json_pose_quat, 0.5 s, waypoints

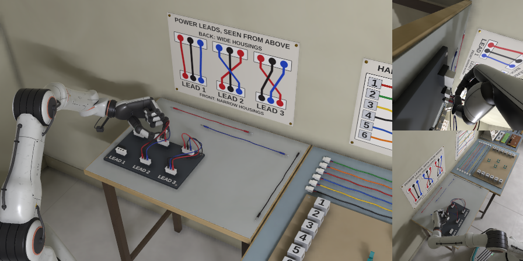R 668 206 841, 11 -93 -35, 99 11 2, 0, tips 22 56 155, 27 75 158, 9 64 89, -14 61 79, -31 60 72. Base. Camera -66 -1007 2030, 45 62 -64, 78 -62 -6
{"arm": {"position": [0.668, 0.206, 0.841], "rotation": [0.430, 0.550, 0.611, -0.374], "gripper": 0.000, "thumb": [0.022, 0.056, 0.155], "index": [0.027, 0.075, 0.158], "middle": [0.009, 0.064, 0.089], "ring": [-0.014, 0.061, 0.079], "little": [-0.031, 0.060, 0.072]}, "base": [0.000, 0.000, 0.000]}

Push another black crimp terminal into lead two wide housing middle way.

{"arm": {"position": [0.666, 0.204, 0.836], "rotation": [0.437, 0.558, 0.602, -0.368], "thumb": [0.029, 0.080, 0.141], "index": [0.031, 0.052, 0.141], "middle": [0.009, 0.064, 0.088], "ring": [-0.014, 0.062, 0.079]}}
